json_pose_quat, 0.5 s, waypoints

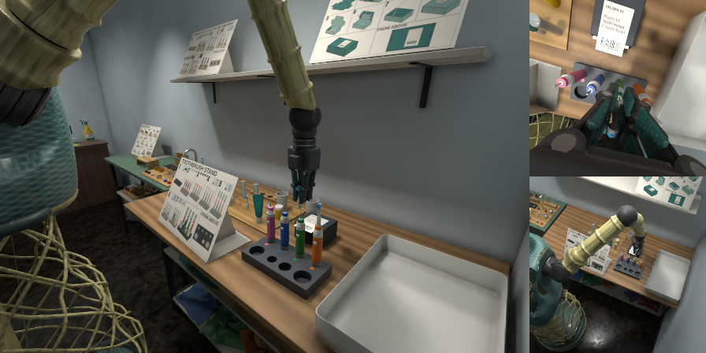R 602 -582 1039, 1 1 -100, -10 -100 -1, 11. Base. Camera 7 -945 1335, 72 62 -32, 65 -76 -2
{"arm": {"position": [0.602, -0.582, 1.039], "rotation": [0.003, -0.999, 0.049, -0.003], "gripper": 0.011}, "base": [0.000, 0.000, 0.000]}

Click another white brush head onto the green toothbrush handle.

{"arm": {"position": [0.599, -0.590, 1.038], "rotation": [0.000, -0.999, 0.049, -0.002], "gripper": 0.000}, "base": [0.000, 0.000, -0.001]}
